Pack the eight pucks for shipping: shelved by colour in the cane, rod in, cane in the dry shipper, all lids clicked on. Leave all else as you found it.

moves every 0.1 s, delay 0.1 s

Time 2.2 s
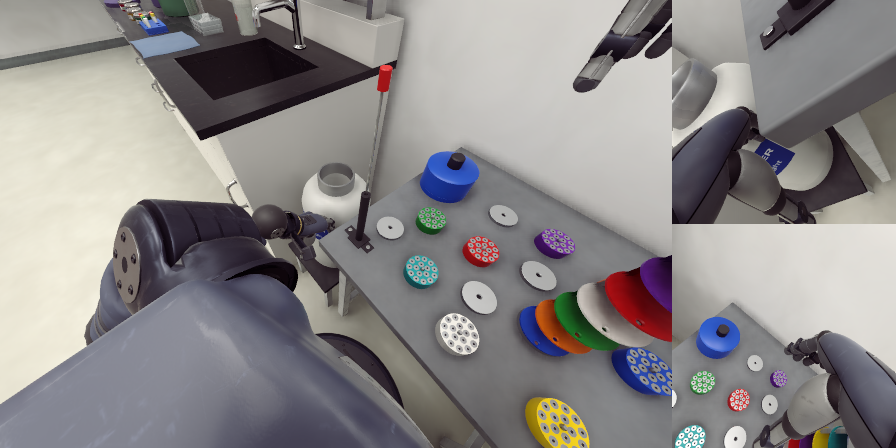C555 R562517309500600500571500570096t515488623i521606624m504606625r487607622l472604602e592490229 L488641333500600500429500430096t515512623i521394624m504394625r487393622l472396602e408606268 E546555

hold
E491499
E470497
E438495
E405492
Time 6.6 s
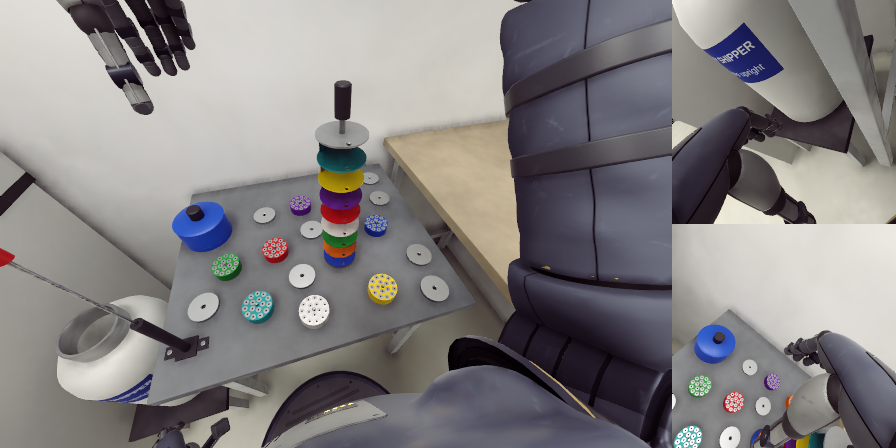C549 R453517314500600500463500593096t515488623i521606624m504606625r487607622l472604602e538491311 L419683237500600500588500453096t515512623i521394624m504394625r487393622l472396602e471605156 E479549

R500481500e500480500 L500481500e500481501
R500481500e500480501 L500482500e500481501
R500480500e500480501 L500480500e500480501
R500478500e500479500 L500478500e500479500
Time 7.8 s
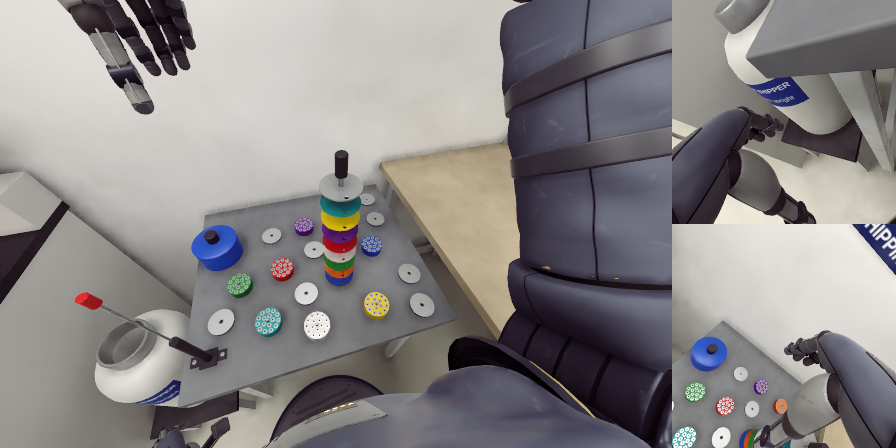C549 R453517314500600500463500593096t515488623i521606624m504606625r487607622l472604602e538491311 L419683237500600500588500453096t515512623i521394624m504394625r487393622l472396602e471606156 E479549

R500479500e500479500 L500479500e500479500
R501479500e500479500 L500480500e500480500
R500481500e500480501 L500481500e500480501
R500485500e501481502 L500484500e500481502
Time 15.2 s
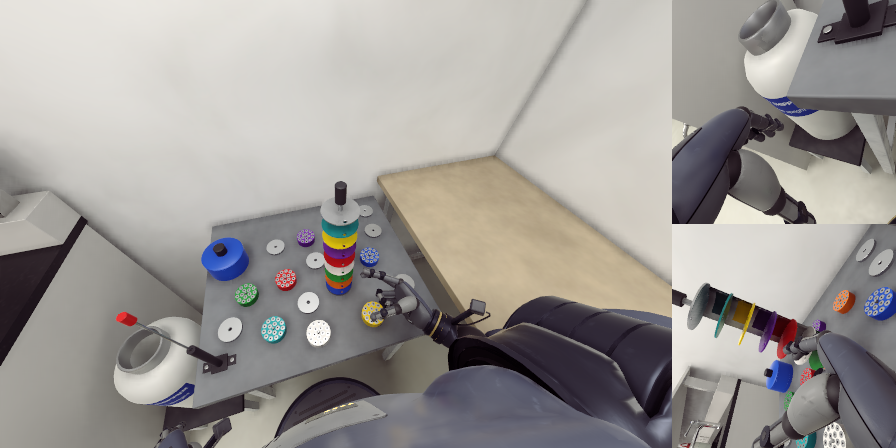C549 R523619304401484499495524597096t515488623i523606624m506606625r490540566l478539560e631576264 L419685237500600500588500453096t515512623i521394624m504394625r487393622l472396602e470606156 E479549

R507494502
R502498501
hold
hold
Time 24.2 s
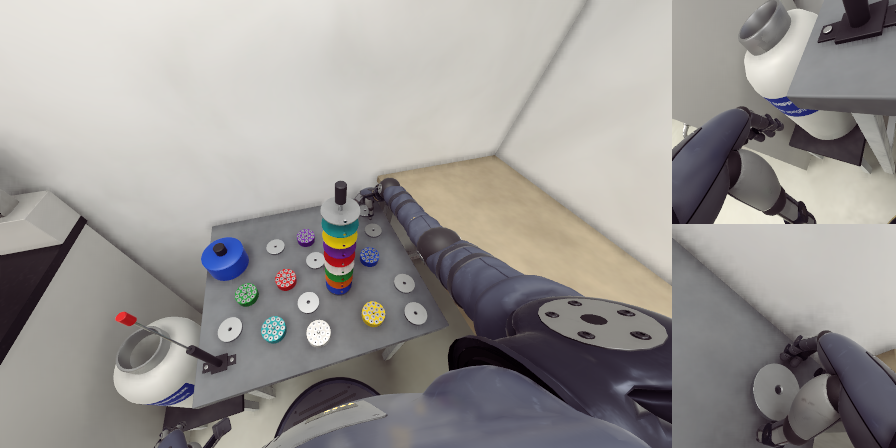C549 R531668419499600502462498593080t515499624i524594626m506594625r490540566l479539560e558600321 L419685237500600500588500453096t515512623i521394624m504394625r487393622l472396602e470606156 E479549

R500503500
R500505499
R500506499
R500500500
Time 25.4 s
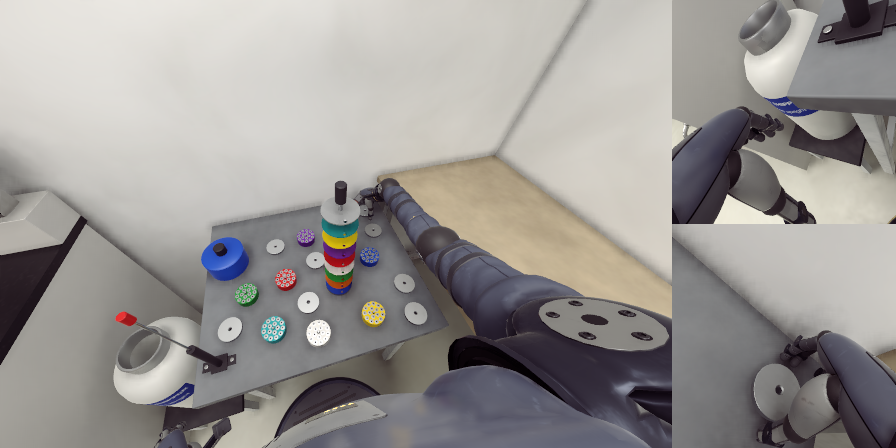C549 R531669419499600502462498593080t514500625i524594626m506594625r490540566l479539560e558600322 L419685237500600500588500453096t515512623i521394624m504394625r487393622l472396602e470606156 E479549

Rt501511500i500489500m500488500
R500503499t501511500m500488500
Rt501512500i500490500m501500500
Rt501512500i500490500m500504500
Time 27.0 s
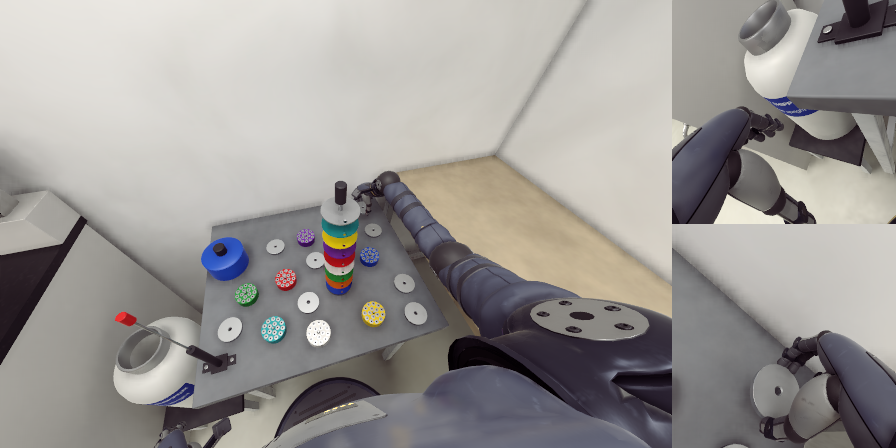C549 R525657410499600502459498591060t515507625i524582625m506582625r490541558l479540553e566606315 L419685237500600500588500453096t515512623i521394624m504394625r487393622l472396602e470606156 E479549

R467495458500494500500r499501499l500501499
R467496457500494501500
R469496460499494501500
R474497467499495500500r500502499
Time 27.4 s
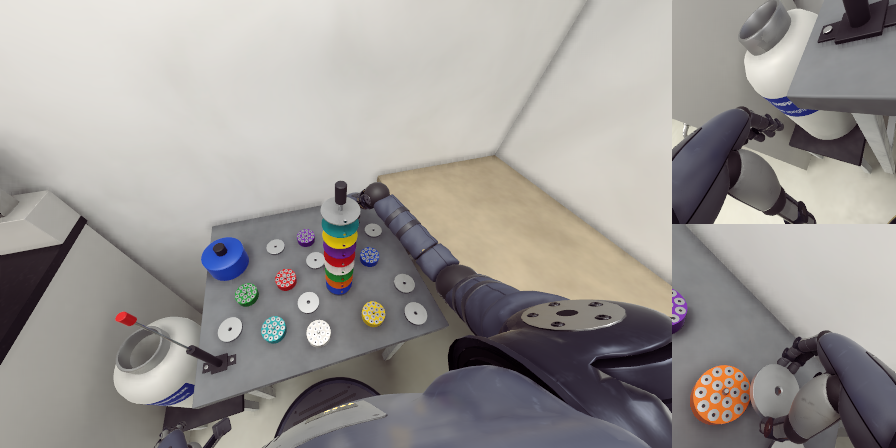C549 R512655392499600502451497587060t515507625i524582625m506582625r490542557l478542551e569614306 L419685237500600500588500453096t515512623i521394624m504394625r487393622l472396602e470606156 E479549

R482498478500496500500
R490499487
R497499495499499500500
hold
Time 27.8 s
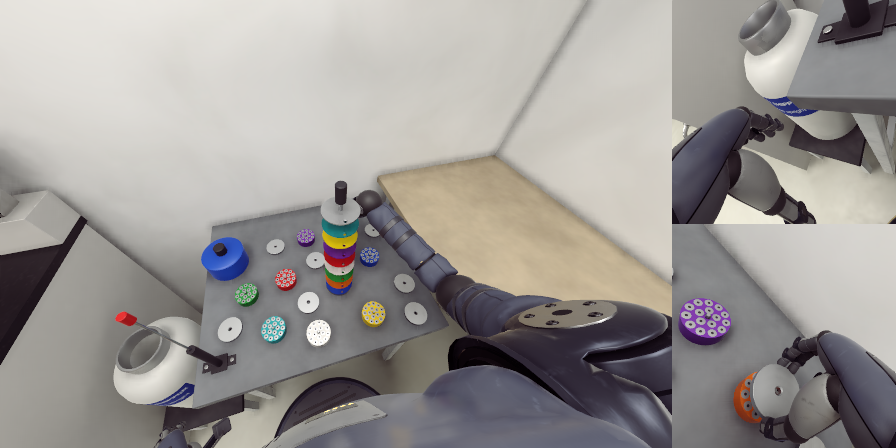C549 R505654383499600502447498585060t515507625i524582625m506582625r490543556l478542551e569617301 L419685237500600500588500453096t515512623i521394624m504394625r487393622l472396602e470606156 E479549

hold
R500500500
R500501500t500519499i499492500m500491499
R499505501t499516499i500493500m500492499
R499509502500500499500t499515499m500493499
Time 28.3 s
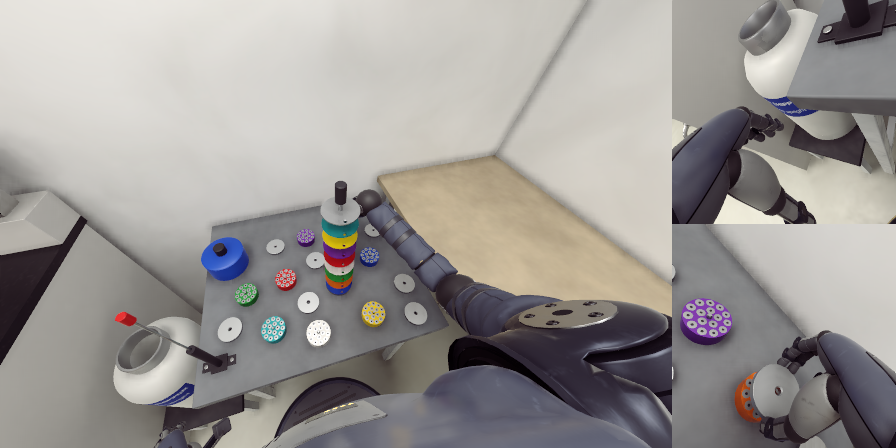C549 R506654384499600501447498585060t515507625i524582625m506582625r490543556l478542551e569617301 L419685237500600500588500453096t515512623i521394624m504394625r487393622l472396602e470606156 E479549

R499511503t500514499
R499512502500500499500t501513499i499493499
R499511501
R500510500t502526497i499488499m500487497r500499501
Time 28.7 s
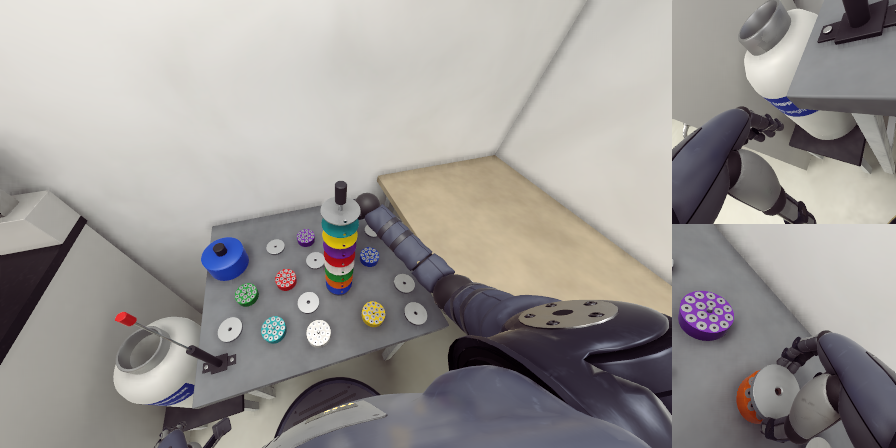C549 R505659384500600501447499585061t513507624i524582626m506582625r490543556l478542551e568618301 L419685237500600500588500453096t515512623i521394624m504394625r487393622l472396602e470606156 E479549

R500510500t504544490i498479497m499479494l501499501
R500511500t506557481i497472494m499472491l500500501
R500511500i497472494
R501515499t507558479i497471493m500472490r500501499l500501499
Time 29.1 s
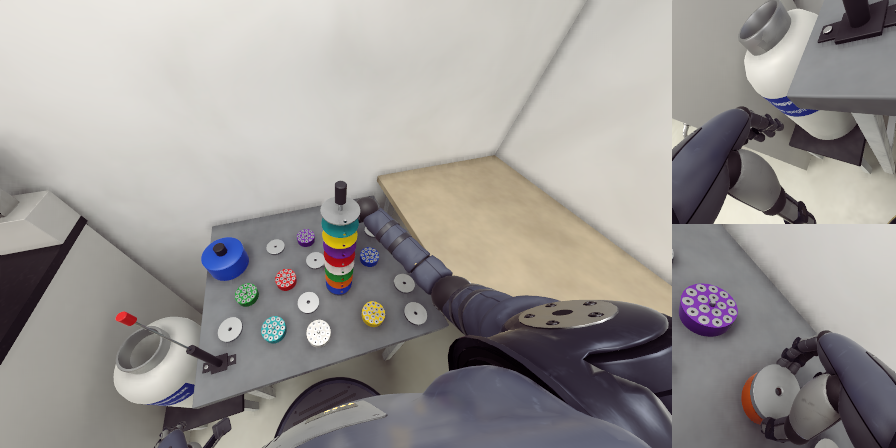C549 R505662385500600502447499585058t513508624i524581625m506581625r490542557l478541552e567618301 L419685237500600500588500453096t515512623i521394624m504394625r487393622l472396602e470606156 E479549

R501517499m500472491
R501517500
hold
Rt507557481i498473494
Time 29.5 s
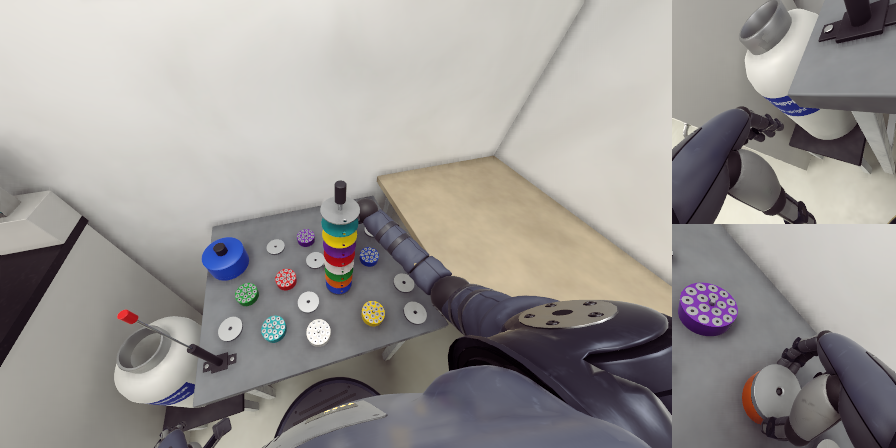C549 R505663386500600503447498585058t513507624i524580625m506580624r490543556l478542551e566618302 L419685238500600501588500453096t515512623i521394624m504394625r487393622l472396602e470606157 E479549

Rt507555482i498474494m499474492
Rt506553484i498476495m500475493
R501514498t503531495i498486498m500486497
R501510498t500503500i500499500m500499500
R501506498t500499500i500502500m500501500
R501502499t500498500i500503500m500502500
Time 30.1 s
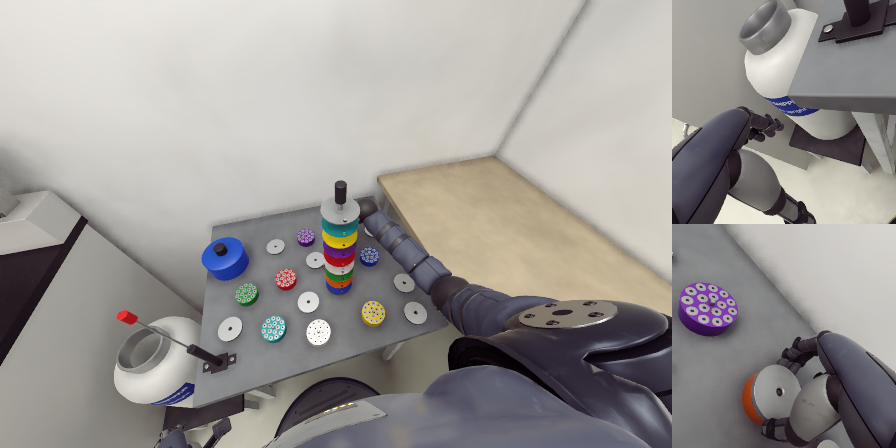C549 R505663385500600502447498585061t512505624i524581625m506581624r490543556l478542551e566618301 L419685237500600501588500453096t515512623i521394624m504394625r487393622l472396602e470606157 E479549

R501496499t500497500i500503500m500503500
R501490499t501494499i500506500m500506500r500499502l500499501
R503486500t502491499i500513500m500516500r500497503l501498503
R506483502500499500500t502495500m500513500r500497505l501498506
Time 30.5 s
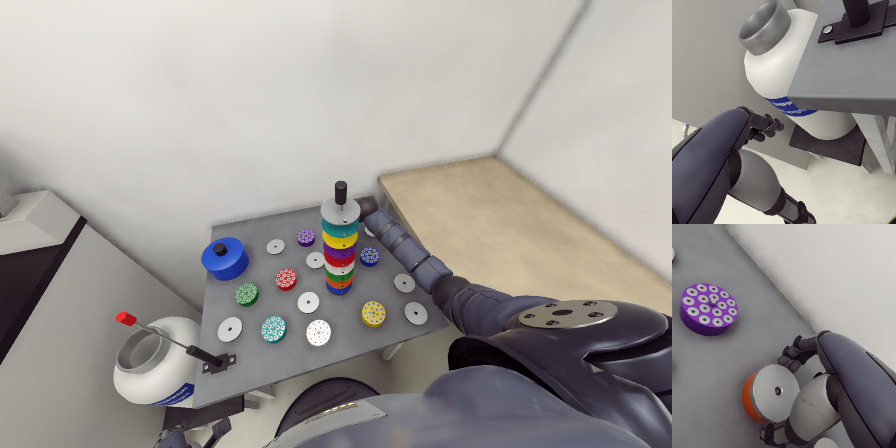C549 R505661385501600501447499585071t513501623i524587625m506586625r490542557l478541552e567618301 L419685237500600500588500453096t515512623i521394624m504394625r487393622l472396602e470606156 E479549

R515484503500497500500t502499501i500505500m500505500r500499506l500499504
R527489505500495501500t501502501r500500505
R539496507500494501500l500500502
R545500509500493501500t500502500r500500502
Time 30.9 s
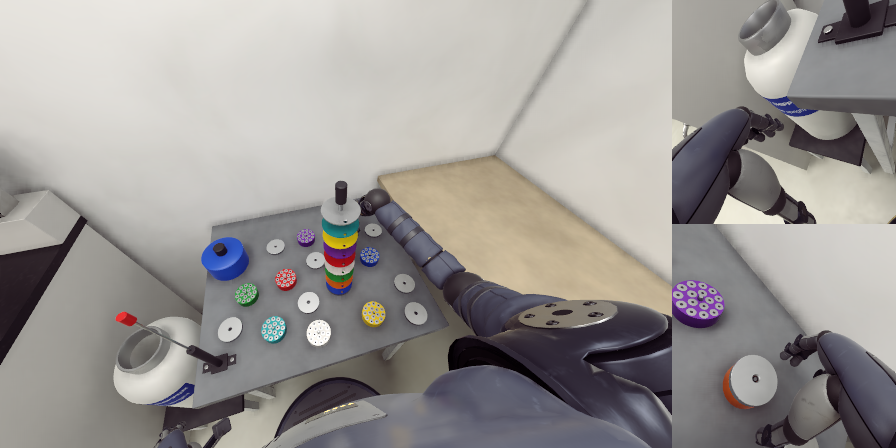C549 R514655386500600502443499582082t515498624i524595625m506595625r490540564l478540556e573616302 L419685237500600500588500453096t515512623i521394624m504394625r487393622l472396602e471606156 E479549

R546501509500493501500r500500502
R542502508500494501500l500500501
R533502506500495500500l500500501
R522501504500497500500
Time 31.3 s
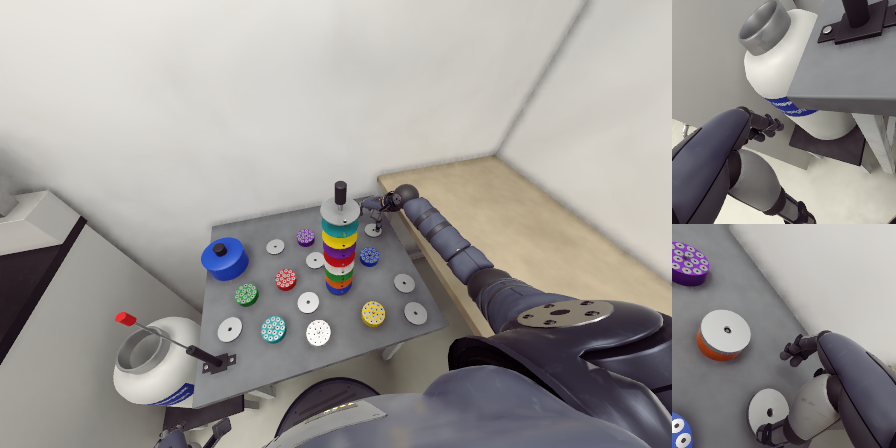C549 R532656390499600502435498576080t515499624i524594625m506595625r490540566l478540558e585611302 L419685237500600500588500453096t515512623i521394624m504394625r487393622l472396602e470606156 E479549

R513501502500498500500
R505501501
Rl501499501
hold
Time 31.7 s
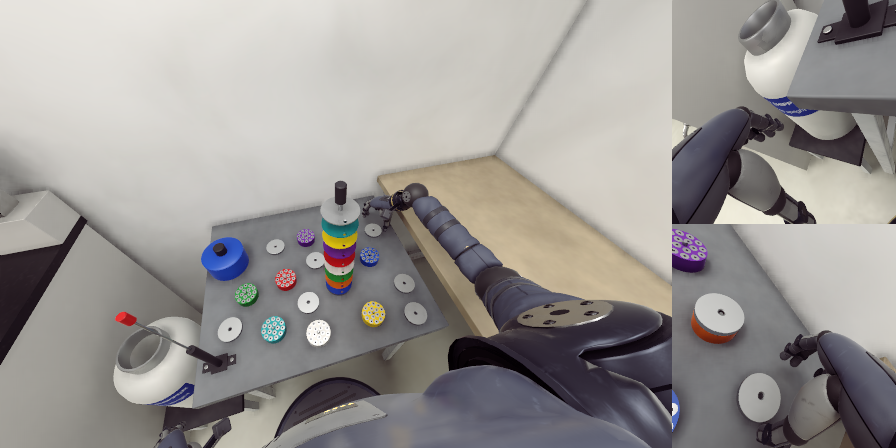C549 R537656391499600502433498574080t515499624i524594625m506595625r490540566l478540559e588609302 L419685237500600500588500453096t515512623i521394624m504394625r487393622l472396602e470606156 E479549

hold
R500504500
R500509500
R499515499
R499518500
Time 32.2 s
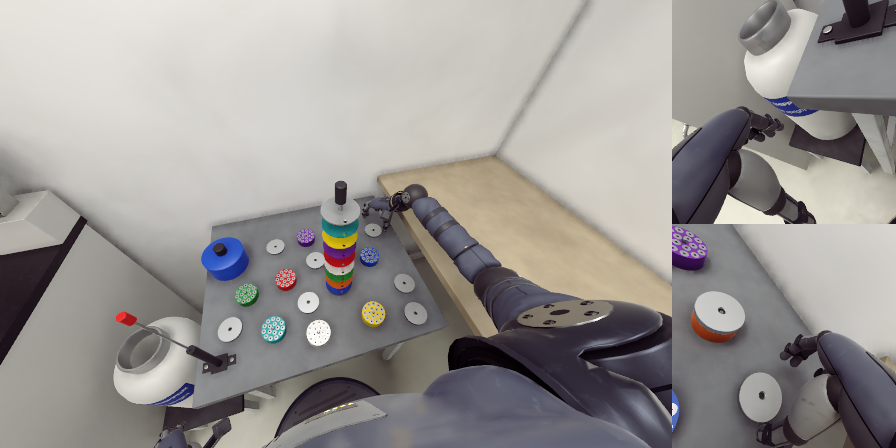C549 R537658391499600502433498574080t515499624i524594625m506595625r490540566l479539560e587610302 L419685237500600500588500453096t515512623i521394624m504394625r487393622l472396602e470606156 E479549

R500518500
R500515500
R500513500
R500512500
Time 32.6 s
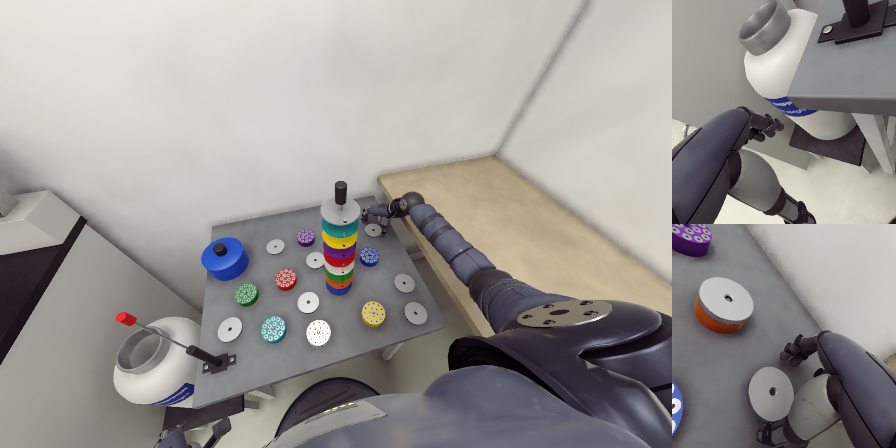C549 R537665391499600501433498574080t515499624i524594625m506595625r490540566l479539560e585611301 L419685237500600500588500453096t515512623i521394624m504394625r487393622l472396602e470606156 E479549

R500508500
R500505500
R500503500
hold
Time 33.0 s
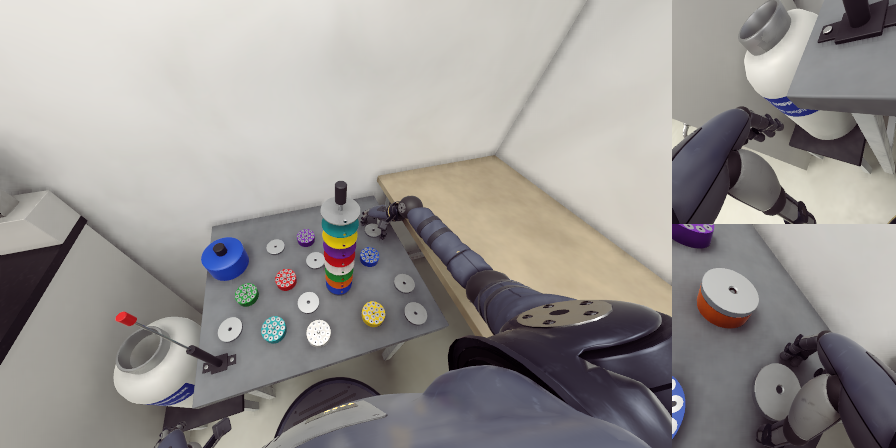C549 R537669391499600502433498574081t515499624i524594625m506595625r490540566l479539560e584612301 L419685237500600500588500453096t515512623i521394624m504394625r487393622l472396602e470606156 E479549

hold
Rt500507500i500495500m500495500
Rt500515500i500487500m500487500
Ri500487500
Rt500515500i500487500m501488500
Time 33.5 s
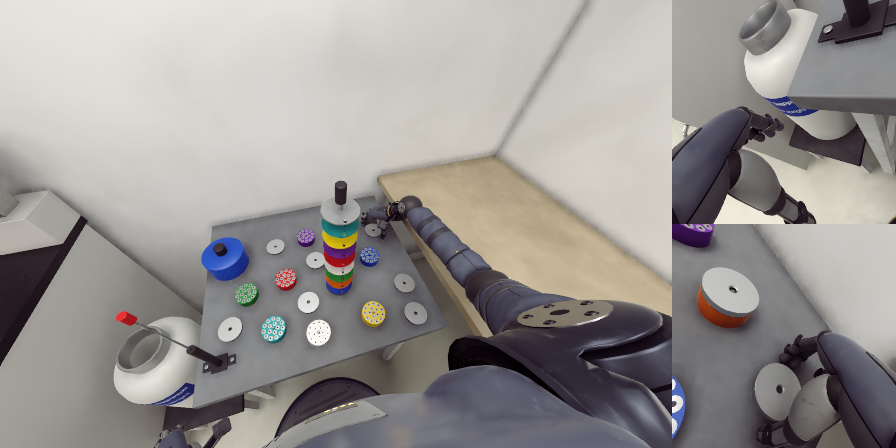C549 R537669392499600501433498574073t515501624i524589625m506589625r490540566l479539560e584612302 L419685237500600500588500453096t515512623i521394624m504394625r487393622l472396602e470606156 E479549

Rt500502500i500499500
Rt501510501i499498500m500498500r500500499l500500499
Rt501519500i499495500m500496499r500500497l500500498
Rt501526498i499491499m499493498l501500497
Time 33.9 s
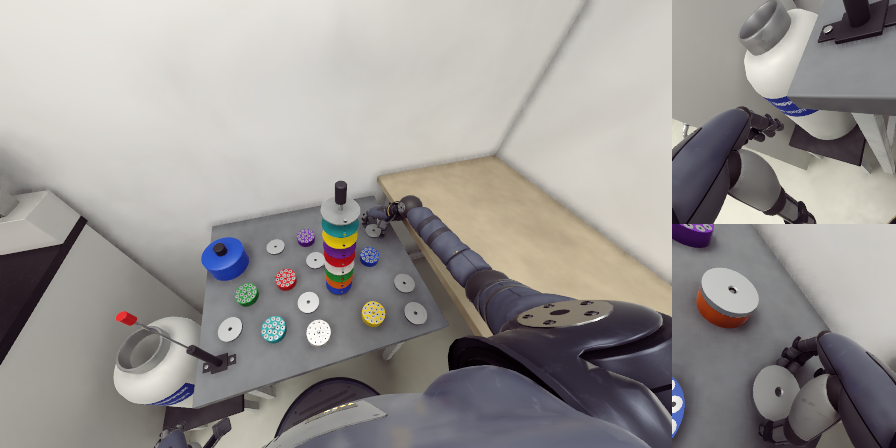C549 R537669392499600501433498574063t515505624i524582625m506582625r490540566l479539559e584612302 L419685237500600500588500453096t515512623i521394624m504394625r487393622l472396602e470606156 E479549

Rr500500497
R500499500i499489499m500490498r500500497l501501497
R500492500r500500497
R500481500r500500497l500500498
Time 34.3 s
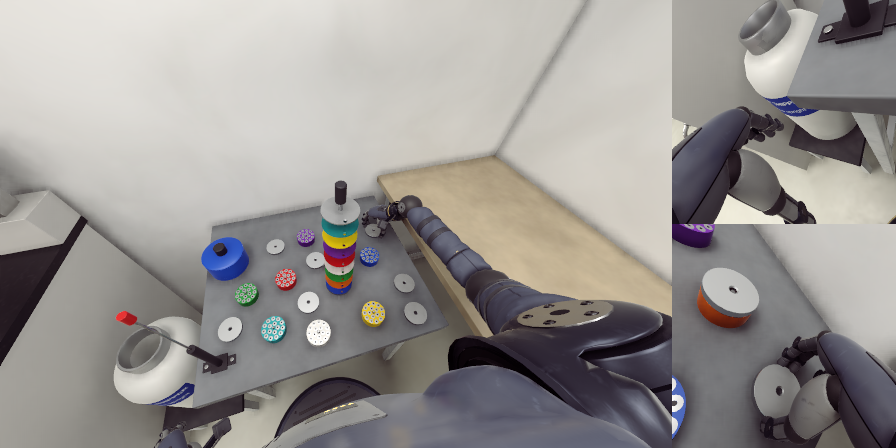C549 R537668391499600501433499574060t515508624i524582625m506583625r490540562l479539556e584612301 L419685237500600500588500453096t515512623i521394624m504394625r487393622l472396602e470606156 E479549

R500473498500499500500r500500497l500500498
R498473490500496500500
R496477480501492500500r500501498l500501498
R493483464501487500500
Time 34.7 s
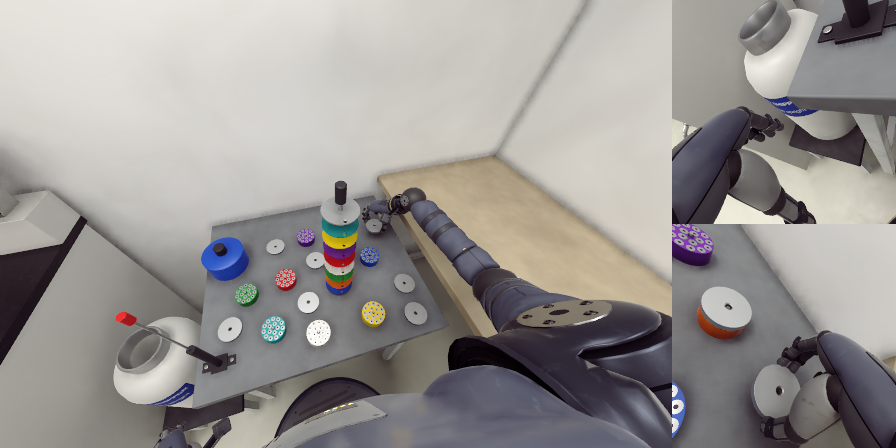C549 R537659390499600501431498573060t515508624i524582625m506583625r491540559l479540553e588610301 L419685237500600500588500453096t515512623i521394624m504394625r487393622l472396602e470606156 E479549

R491488452500483500500
R489494447499483500500t502522498r499501499l500501499
R488497449499486500500
R490499461499490501500
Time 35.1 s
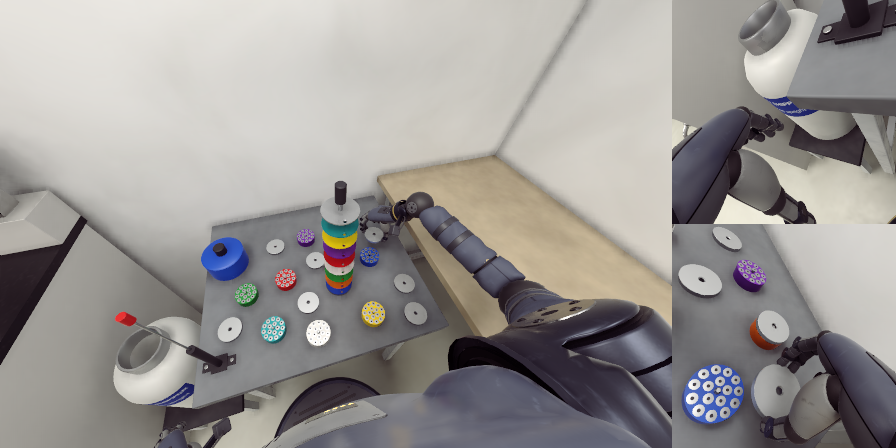C549 R533654371499600502417498556060t515508624i524582625m506583625r490541557l479541552e598609293 L419685237500600500588500453096t515512623i521394624m504394625r487393622l472396602e470606156 E479549

R493500475499494501500r500501499l500501499
R496501488499497500500
R499501496
hold
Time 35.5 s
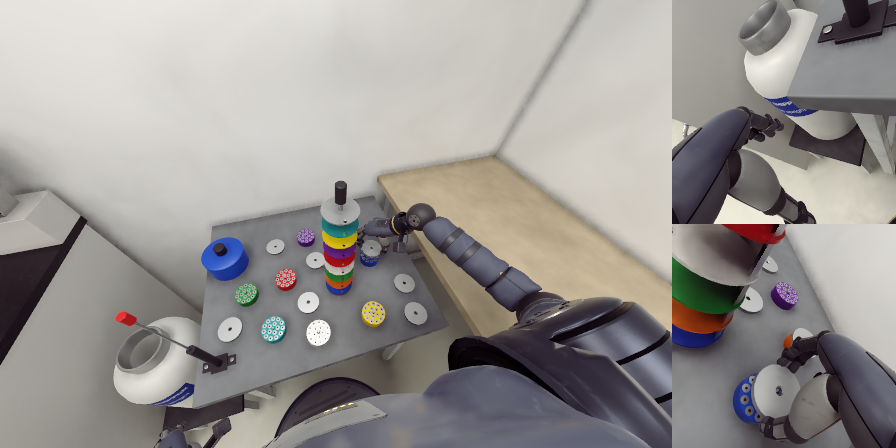C549 R530653359499600501412498547060t515508624i524582625m506583625r490542556l478542551e603608287 L419685237500600500588500453096t515512623i521394624m504394625r487393622l472396602e470606156 E479549

hold
R500503500499500500500t502519499i499491500m500492499r500501499
R499507500t502517499i499492500m500493499
R498511500499500499500t501515499
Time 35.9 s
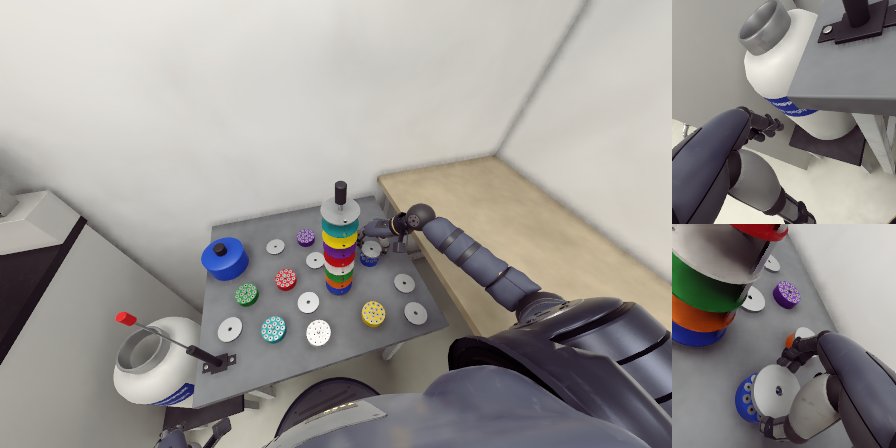C549 R530655359499600500412499547060t515508624i524583626m506583625r490543556l478542551e602608287 L419685237500600500588500453096t515512623i521394624m504394625r487393622l472396602e470606156 E479549

R499512501i499492499
R499511500
R500510500500500499500t501521498i499489499m500490498r500500501l500500501
R500510500t502539492i498481497m499482496r500499502l501499502
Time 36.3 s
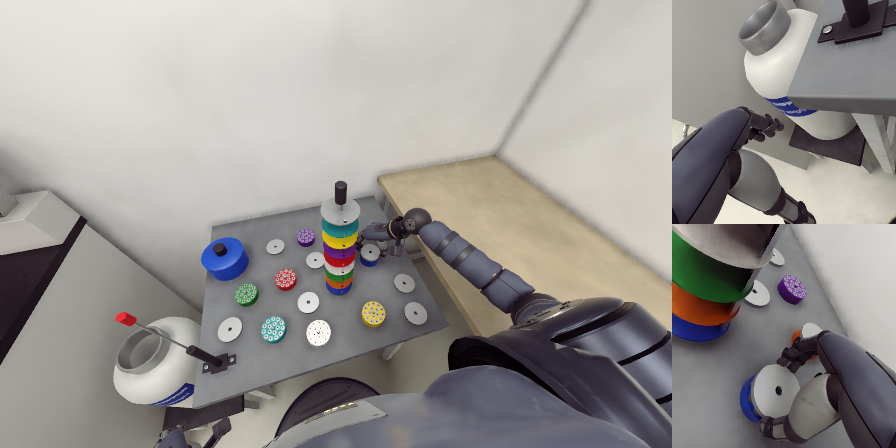C549 R530660359500600500412500547061t515507624i524583625m506583625r490543556l478542551e601610287 L419685237500600500588500453096t515512623i521394624m504394625r487393622l472396602e470606156 E479549

R500510500t505556481i497471494m499473492l501499501
R500511500t505556480i497470493m499472491r499500500
R500513499t506558479i497470493m500472491
R501515499r500501499l500501499
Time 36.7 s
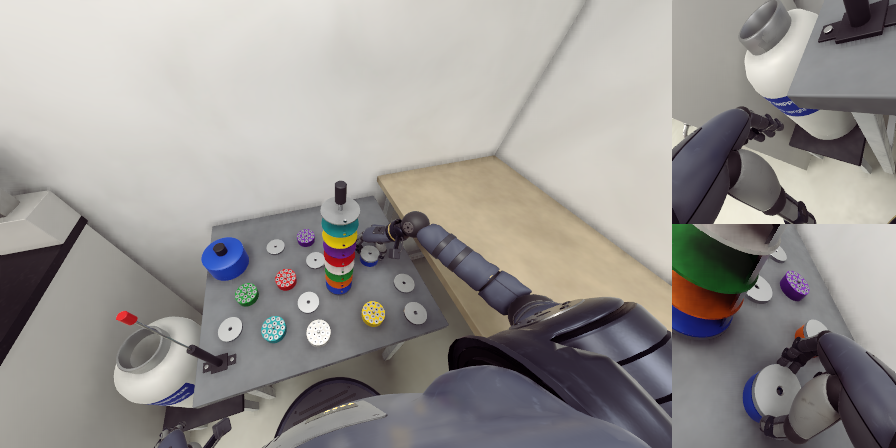C549 R530662360500600500412500547058t515509624i524581625m505582625r490542557l479541552e600611288 L419685237500600501588500453096t515512623i521394624m504394625r487393622l472396602e470606157 E479549

R501517499r500501499
hold
Rt504556480i497473494m500475493
Rt504554482i497474495m500476494
Rt504552483i498475495
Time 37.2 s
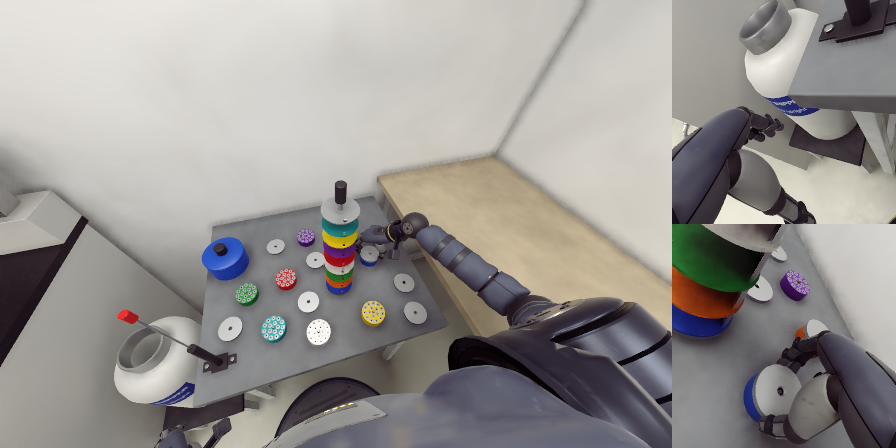C549 R530663360500600501412499547058t516508624i524580625m506581624r490543556l478542551e599611288 L419685237500600501588500453096t515512623i521394624m504394625r487393622l472396602e470606157 E479549

Rt502541491i498481497m500482496 L500498502
R502511499t500514499i499494499m500494499 L502490503500501499500e489496492
R502506499t500499500i500501500m500501500 L505481505501503498500e476491485
R501503499t500498500i500502500m500502500 L509470507503504496500e461486479
R501499499t500497500i500503500m500503500 L514463510505506494500e452482478
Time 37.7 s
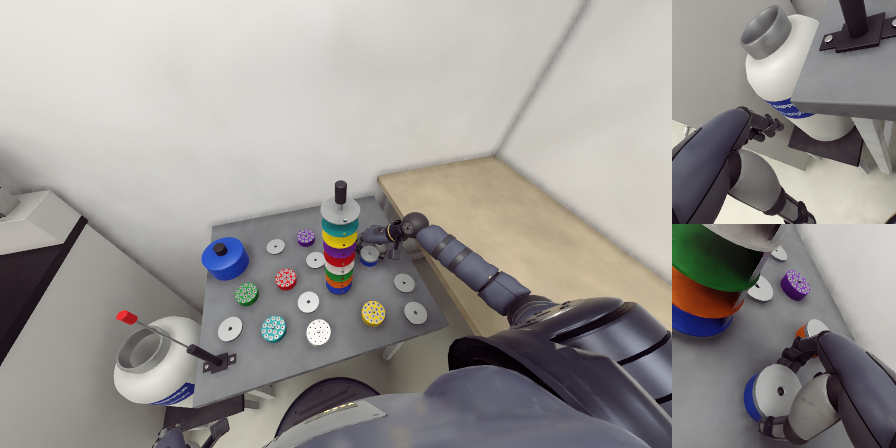C549 R530663359500600500412500547061t516507624i524582625m506582624r490543556l478542551e600611287 L420681238501600501587500451096t515512623i521394624m504394625r487393622l472396602e466604153 E479549

R501492499t500497499i500504500m500503500 L520465513506508492500e460484484
R501487499t500491499i500512500m500512501r500498503l501498502 L524471516508509491500e474489492
R501483495499501501500t499492500i500512501m500513501r500499503l500499503 L529479521510509490500e483495497
R503481489499502502500t499496501i500506501m500508501r500498506l501498505 L533485525511510489500
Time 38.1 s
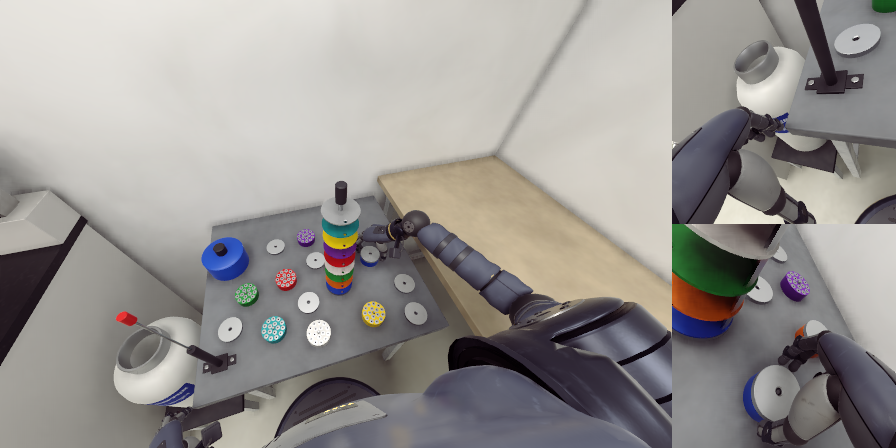C549 R530660359501600500412501547071t516502624i524588625m506588624r490543557l478542551e601610287 L428666243512599510581496442096t515512623i521394624m504394625r487393622l472396602e450598146 E479549

R507484476498505503500m501500500l500499503 L535489527512511489500
R509489464496507505500t500502500l501498503 L536490527512511489500
R512493456495508507500t500502500r500500502l501499503e524492460 L536490527513511488500
R513496452495509507500r500500502 L536490528513511488500
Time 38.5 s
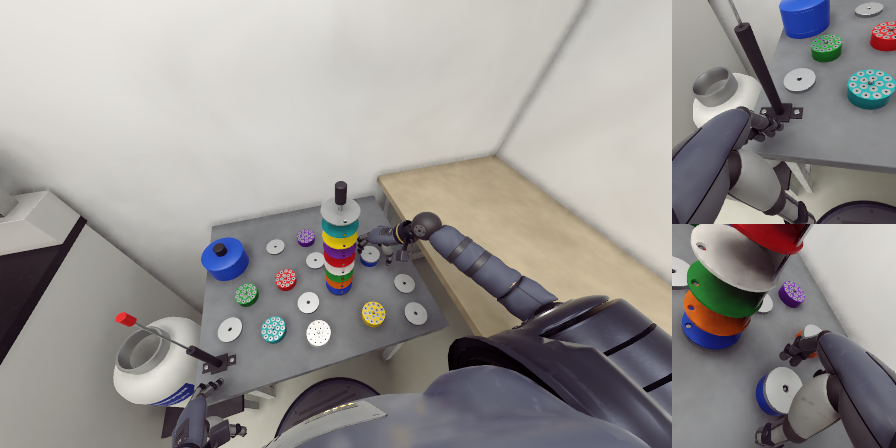C549 R533654349496600496415498553082t515498624i524594626m506595625r490541562l478539556e608607280 L444661255530593523570495429096t515512623i521394624m504394625r487393622l472396602e445600147 E479549

R511497451495510507500r500500502l500500502 L535491528512511489500
R508497453494510507500r500500502 L532492526511511489500
R502498456494511508500l500500501 L524494520509508492500
R495500460493512508500e496503452 L515497512506505495500
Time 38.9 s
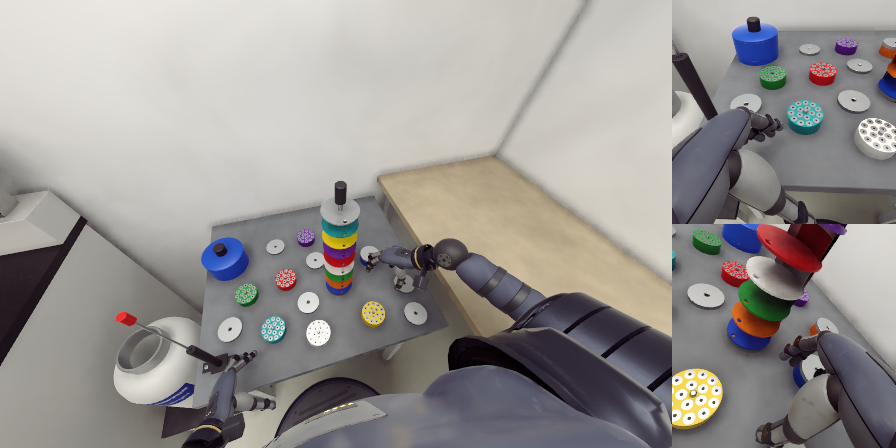C549 R537652328484598490424494565081t515499624i524594626m507594625r490541565l479539559e617602260 L460656268549581532557498418096t515512623i521394624m504394625r487393622l472396602e437606153 E479549

R487501464493513509500 L508498506503502497500
R479502469493514509500
R469503473492514510500
R461505477492515511500
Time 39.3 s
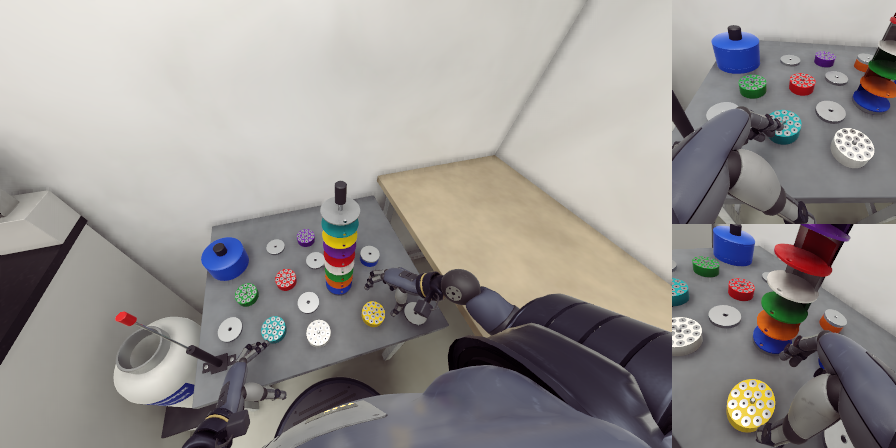C549 R532652312469594486439492579081t515499624i524594626m507594625r490541566l479539559e613605239 L464655271554577534553500415096t515512623i521394624m504394625r487393622l472396602e435608155 E479549

R456506479492516511500
R455506480491516511500
R455505481491516511500e448513464
R458505482492515510500e460505472
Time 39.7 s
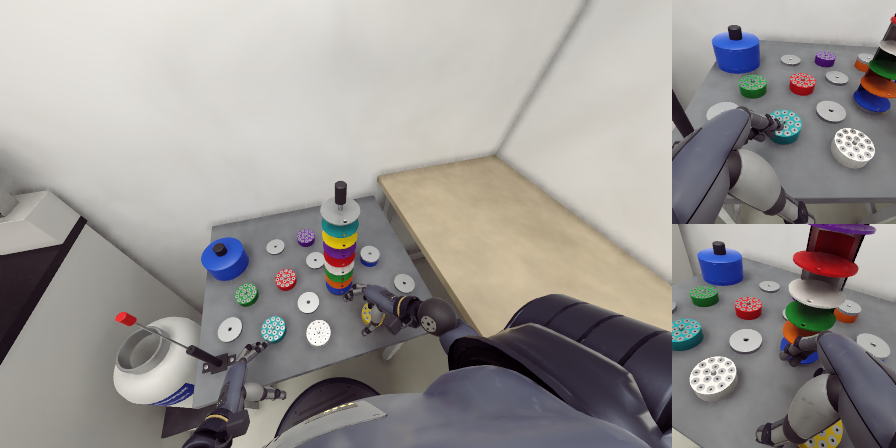C549 R513654302450585484461495592081t515499624i524594626m507594625r490541566l479539559e593615223 L464655271554577534553500415096t515512623i521394624m504394625r487393622l472396602e435608155 E479549

R468504486495512508500e478501483
R480503491497507505500e490500491
R491502496498503503500e496500497
Re499500499
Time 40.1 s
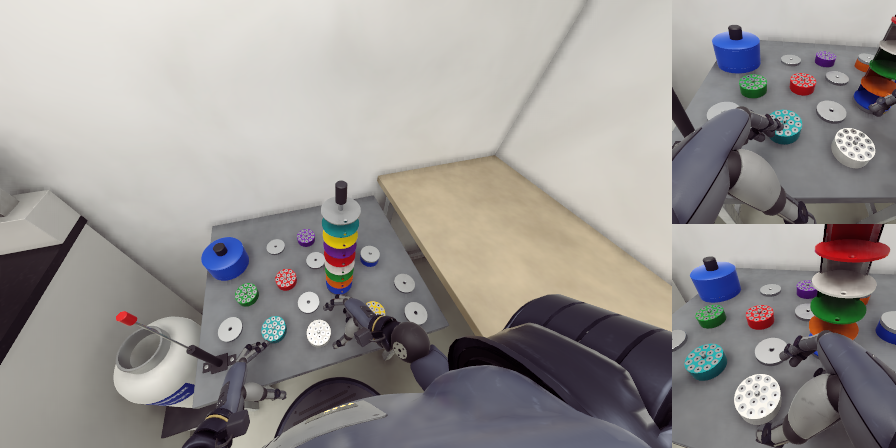C549 R499655296438577487478499598081t515499624i524594626m507594625r490541566l479539559e581616214 L464655271554577534553500415096t515512623i521394624m504394625r487393622l472396602e435608155 E479549

R500500500
hold
hold
B499500497
B497500492
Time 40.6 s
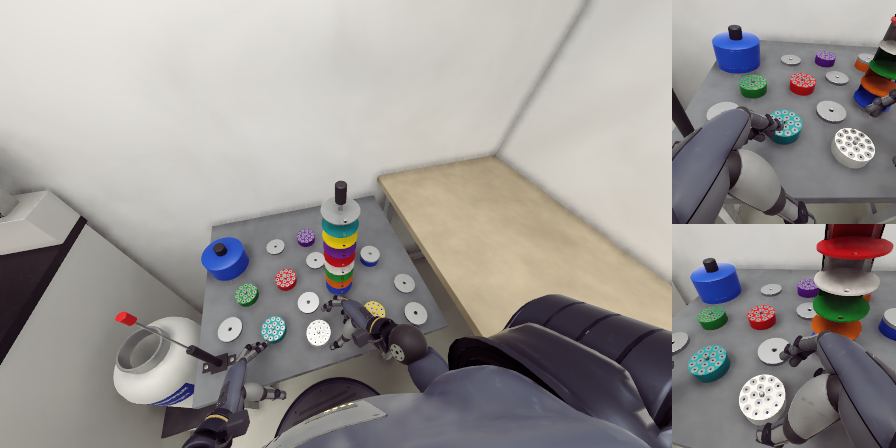C549 R498655296437576486479500598081t515499624i524594626m507594625r490541566l479539559e581616214 L464655271554577534553500415096t515512623i521394624m504394625r487393622l472396602e435608155 E479549

B494500486
B492500480
B490500474
B487500468
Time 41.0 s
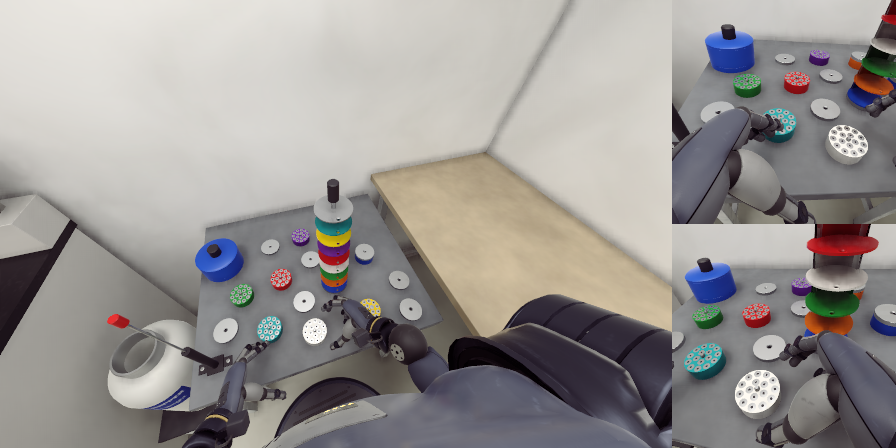C549 R498655296437576486479500598081t515499624i524594626m507594625r490541566l479539559e581616214 L464655271554577534553500415096t515512623i521394624m504394625r487393622l472396602e435608155 E479549

B485501463
R501500499500501500500 L501500500 B483501457
B482501453
B479501449
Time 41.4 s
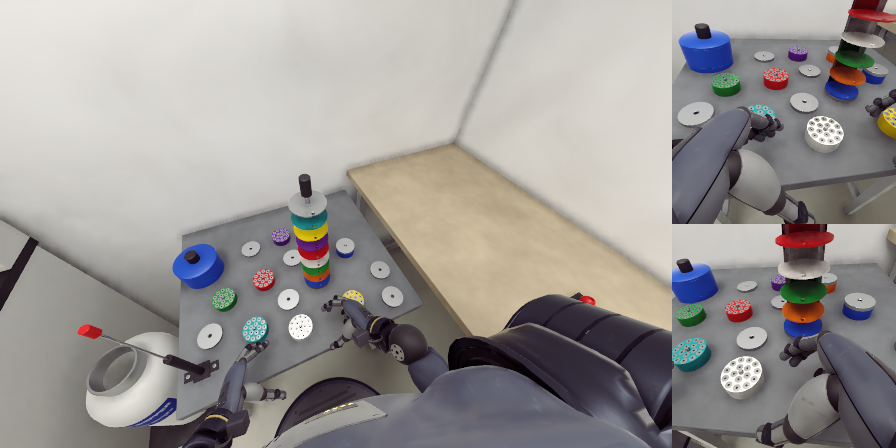C549 R498655296437577486479500598081t515499624i524594626m507594625r490541566l479539559e581616213 L464655271554577534553500415096t515512623i521394624m504394625r487393622l472396602e435608155 E479549

B477501444
B476501440
B475502435
B473502431
